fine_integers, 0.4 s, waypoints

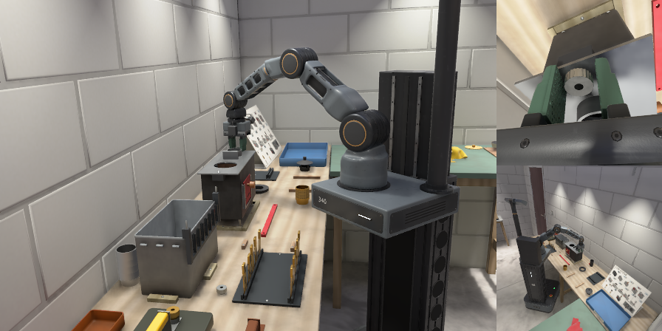R 184 -543 226, 0 0 -100, -56 83 0, 33. Base. Camera 1008 897 594, -50 -83 -26, -85 53 -4
18370,-54308,22573,9275,-30003,-10,3294,0,0,0

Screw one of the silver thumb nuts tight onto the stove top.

18360,-54303,22583,10961,-29429,-10,1594,-1,0,-1
